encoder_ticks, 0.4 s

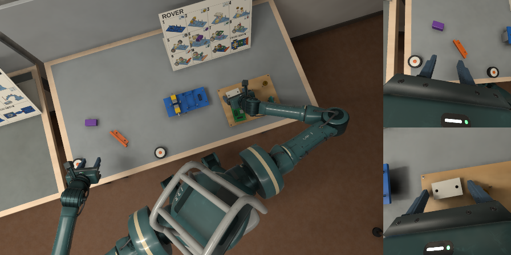R joints 64 90 -96 130 -148 49 72, 386 -375 829, 55 -7 -83, -12 -99 0, 94. L joints 53 100 -58 133 -98 46 15, 402 332 973, 56 -25 -79, -41 -91 0, 50. Torso joints 368. Base. Camera 167 -7 2008, 15 -9 -99, -49 -87 0
2776,3072,950,3529,366,2608,2862,94,2655,3181,1391,3559,937,2570,2213,50,368,0,0,2048

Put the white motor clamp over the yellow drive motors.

2771,3064,947,3522,357,2604,2870,54,2655,3181,1391,3558,937,2570,2213,50,368,0,0,2048
